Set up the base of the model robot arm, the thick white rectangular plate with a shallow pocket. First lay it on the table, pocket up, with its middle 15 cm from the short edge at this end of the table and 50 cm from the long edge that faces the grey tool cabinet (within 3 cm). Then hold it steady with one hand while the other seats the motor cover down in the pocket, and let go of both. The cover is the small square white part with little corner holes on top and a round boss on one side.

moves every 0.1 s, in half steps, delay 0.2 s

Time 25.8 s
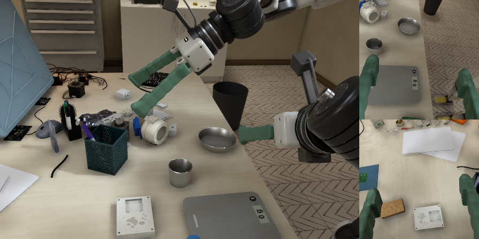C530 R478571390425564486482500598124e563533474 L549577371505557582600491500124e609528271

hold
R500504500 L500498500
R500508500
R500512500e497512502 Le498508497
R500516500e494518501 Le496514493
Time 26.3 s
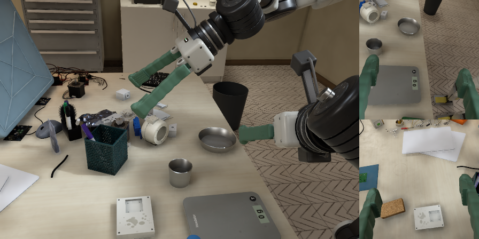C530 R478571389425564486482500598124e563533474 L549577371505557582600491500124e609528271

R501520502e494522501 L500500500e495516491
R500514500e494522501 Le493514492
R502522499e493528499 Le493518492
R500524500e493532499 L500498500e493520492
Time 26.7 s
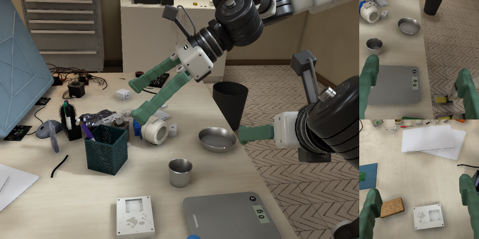C530 R478575390425564486482500598124e562536474 L549577371505557582600491501124e609531270

R498526501e493534499 Le493522492
R500528500499500498500e492536498 Le492524490
R500532500e492540498 Le491526491
R500532500e492542498 Le490526494
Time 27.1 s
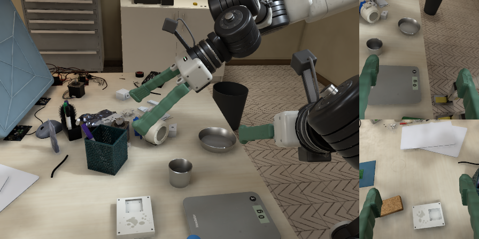C530 R479581390425565486482500598124e561543474 L549577371505557582600491501124e607535268

R500534500e495544498 Le490526494
R500536500e495546498 Le490526494
R500538500e495546498 L501498502e490526494
R497538499e493544499 Le490526494
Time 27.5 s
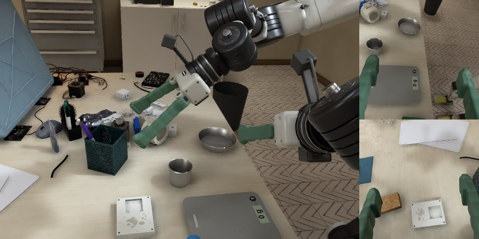C530 R479589390425565486482500598124e559553474 L549577371505557582600491501124e605541266

R497538499e493542499 Le488526495
R500542500e496544500 Le489526497
R500544500e497542502 Le489524497
R500542500501500502500e495540503 Le489522497
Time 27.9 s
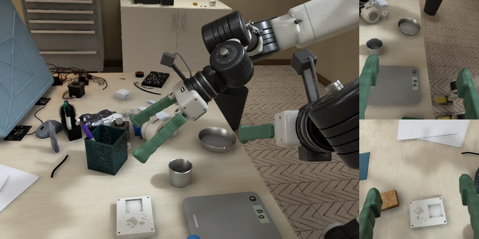C530 R478598390425565486482500598124e558563474 L549577371505557582600491501124e603547265

R500540500e495542503 Le489522497
R500540500e496542500 Le490522499
R500540500e496542500 Le488522500
R500542500e497542502 Le488522500
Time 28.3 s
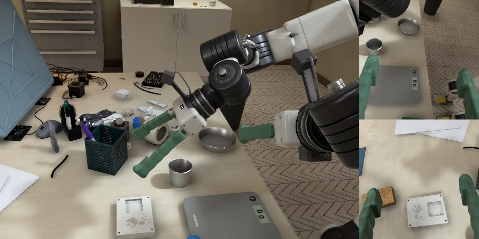C530 R478607389425565486482500598124e557572474 L549577371505557582600491501124e601552264

R500538500e497540502 Le488522500
R500536500e496538500 Le488520500
R500538500e496540500 Le488520500
R500540500e496542500 Le488520500
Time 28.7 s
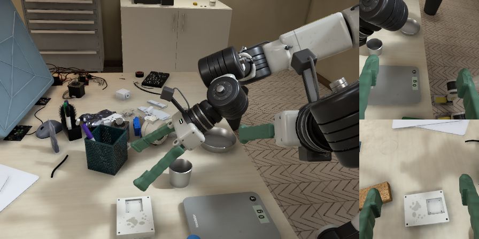C530 R478616389425565486482500598124e556581474 L549577371505557582600491501124e598557264

R500540500e496542500 Le488520500
R500538500e496542500 L500500500e488520500
R499534498e495542498 Le487520501
R499532498e494542497 Le487520501
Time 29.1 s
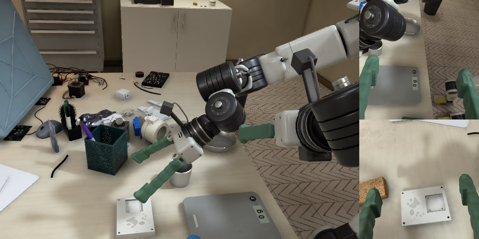C530 R479625390425565486482500598124e555590474 L549577371505557582600491501124e596562264

R500530500e494544494 Le487520501
R500528500e495540496 Le488516500
R500524500e496532497 L500502500e491514500
R500522500e497526499 Le491512500
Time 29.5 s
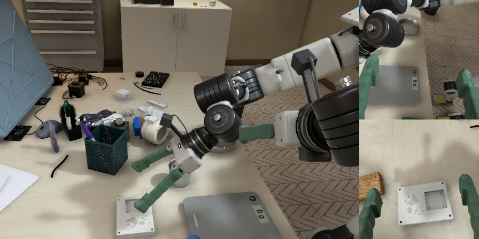C530 R478632389425564486482500598124e554600473 L549577371505557582600491501124e593566264

R500520500e497522499 Le494510501
R500518500e497518499 Le494510501
R500514500e496516500 Le496508500
R500510500e496512500
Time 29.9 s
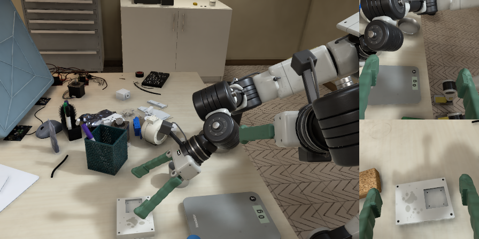C530 R478636389425564486482500598124e553606473 L549577371505557582600491501124e591569264

R500506500e498508501 L500502500
Re499504498
R500502500500500500500
hold
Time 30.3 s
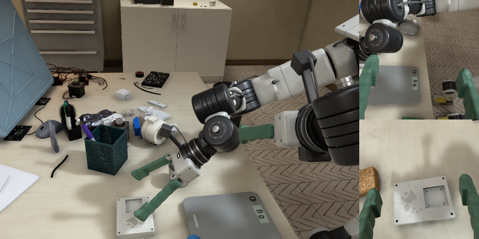C530 R478639389425564486482500598124e552609473 L549577371505557582600491501124e590570264

hold
hold
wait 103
R495506498
R489516497
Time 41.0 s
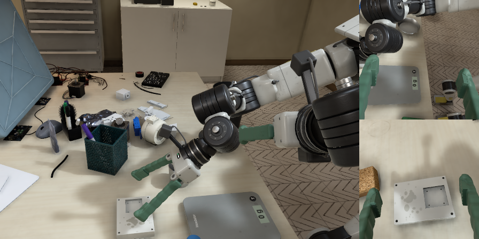C530 R478639390425564486482500598124e552609473 L549577371505557582600491500124e590570264

R481528495
R474536494
R476540495
R483538498
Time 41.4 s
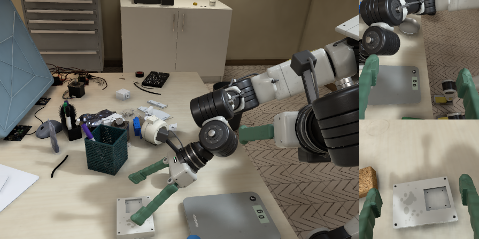C530 R476642389425564487482500598124e551607474 L549577371505557582600491500124e590570264

R491534500
R497528499498500501500
R500520500
R502512499
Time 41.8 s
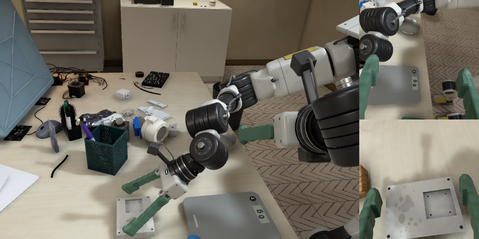C530 R472651388425565487482500598124e550604476 L549577371505557582600491500124e590570264

hold
R500502500
hold
R500500500500500500460
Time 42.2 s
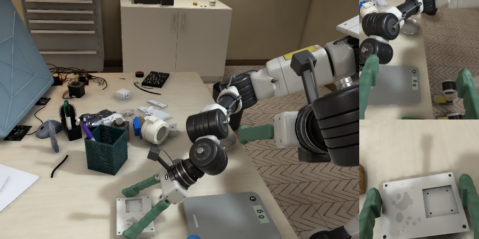C530 R472654388425564486482500598124e550605476 L549577371505557582600491500124e590570265

R500500500500500500460
R500500500500500500460
hold
R500500500500500500490
R500500500500500500490
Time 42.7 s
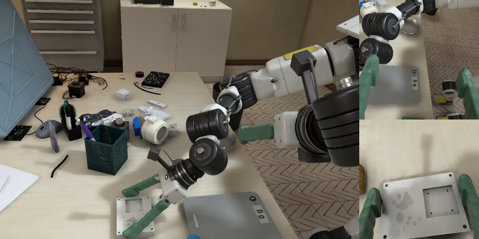C530 R472654388425564486482500598122e550605476 L549577371505557582600491500124e590570264

R500500500500500500490
hold
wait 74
R500490504 L501502502500500500490
R501476511 L500506504500498500500e505494493
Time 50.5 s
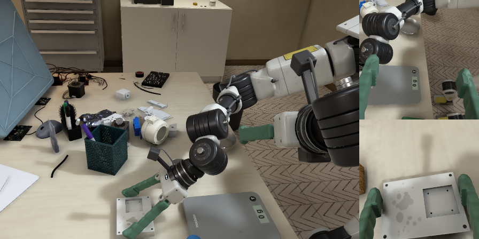C530 R472654388425564486482500598121e550605476 L549577371505557582600491500124e590570264

R506458527 L500510509500496500500e507498492
R513442543 L500514512501496502500e509500491
R517434564500502500500 L500522516501494502500e511500487
R520436573 L499524519498492501500e510500490
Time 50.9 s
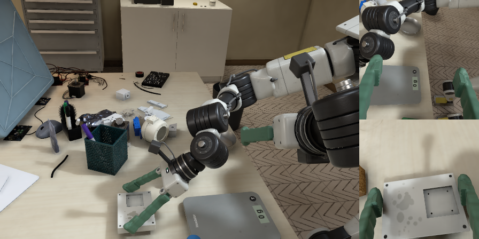C530 R473649391425564486482500598120e551605479 L549578372504557582600491502114e591570264

R518452565502504499500 L500522516498492501500e506506494
R515464551e494486510 L499520514501494502500
R513472543e473432533 L500522512501494502500
R513470548502504499500e463386553 L499522514500494500500
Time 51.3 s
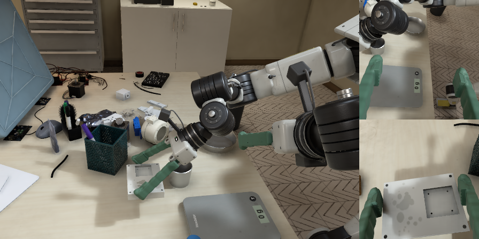C530 R477635405424564486482501598120e553608485 L549583376499558581599492507114e593570262

R522470564502506499500e470370565 L500524521500494500500
R526466575501506497500e486376570 L501528522499492503500
R528466583500506496500e500390571 L501534522499490503500
R533466592501506497500e515400572 L498536526499488503500
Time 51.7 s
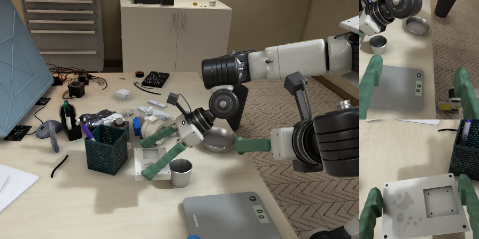C530 R481629416423563488485500599120e548588496 L549588379495558581599492511114e592574262

R534468598501508497500e526408575 L499538528498490501500
R532468599501508497500e535412572 L499536528498490501500
R532472599501508497500e544418571 L499540528501488502500
R533474601501510497500e551424572 L498538526501488502500
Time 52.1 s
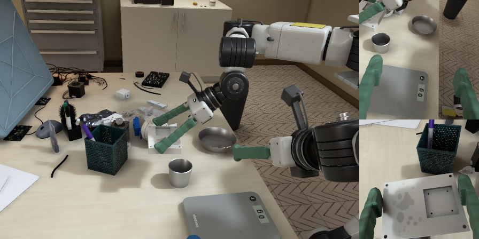C530 R488621435423563492490501599120e551566513 L549596385488559580598494519114e592579264

R533478601501510497500e559434570 L498538526499488503500
R531480602501512497500e562460571 L500538530499488503500e494526517
R530486603501512497500e565492572 L499540528498490501500
R527486602500512500500e572504572 L498534526499490503500
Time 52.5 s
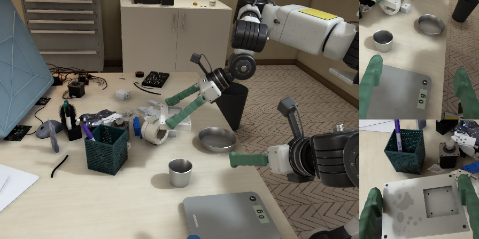C530 R496616457423563497496500600120e563550529 L548605391480558579596495528114e591586267

R529498605500512500500e577520574 L501542527498488501500
R525500603500512500500e584524568 L498536526499488503500e496526523
R524514601502512499500 L498536526499490503500
R523524599500512500500 L500534525499490503500
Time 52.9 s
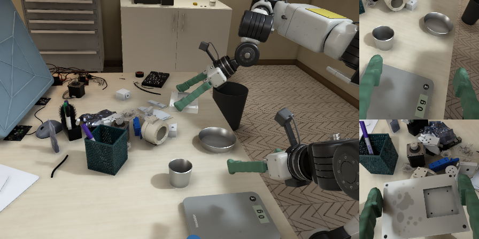C530 R501613477423564503504501600120e579551546 L548613397474559577594496535114e589592272

R523540595500512500500 L502538524500490500500
R518550586500512500500 L499532523501490502500
R513562577500510500500 L498532522498490501500
R510570572500508500500 L500530521498492501500
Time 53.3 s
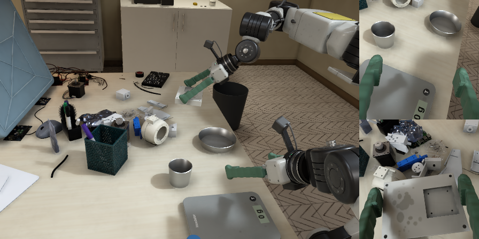C530 R508619502424564511514500599120e599559558 L548622403466559574590498543114e589598277

R508574564500508500500 L499528519499492503500
R506574556499506503500 L499526519501492502500
R502570549499504503500 L499522514500494500500
R498562542498502501500 L501518513498494501500
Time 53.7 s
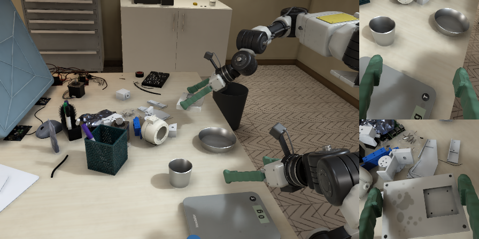C530 R510635518426565517522500598120e614565563 L548629408461559571587499549114e588603282

R497552531500502500500 L500514512
R498544522 L499512507500496500500
R499530510 L499510503
R498516501498500501515 L499506503
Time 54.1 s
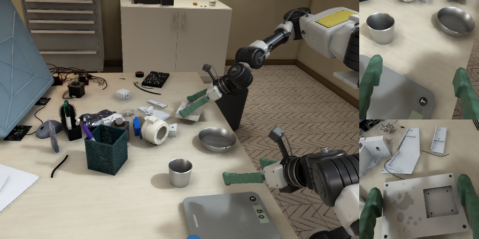C530 R510649528426564519525500597120e619566564 L548633411458559569585500552114e588607286

R501508497
hold
R499504498
hold
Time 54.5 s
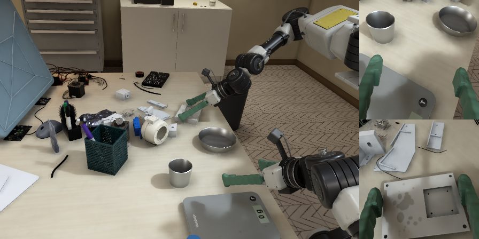C530 R510653530426564520525500597124e618566564 L548634412457559568585500553114e589608286

R500492500
R500480500
R500472500
R499470498
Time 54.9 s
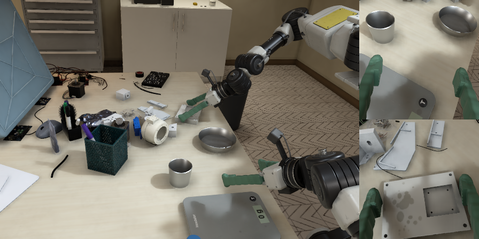C530 R510653530426564519525500597124e618566564 L548634412457559568585500553114e589608286

R500480500e510502501
R500492500e503504498
Re501504497
R500502500
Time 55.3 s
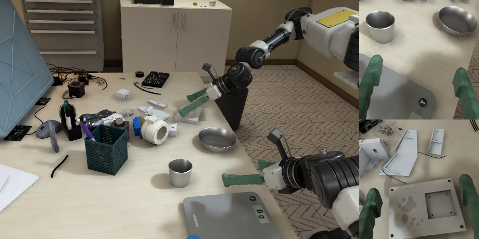C530 R510647529425564519525500597124e621566565 L548634412457559569585500553114e589608286

hold
hold
hold
hold
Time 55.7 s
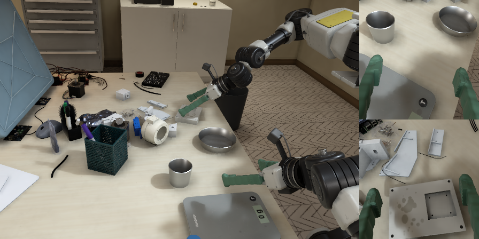C530 R510647529426564519525500597124e621567565 L548634412457559568585500553114e589608286

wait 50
R500506500
R500512500
R501522502
R499528503502498499500
R501524502
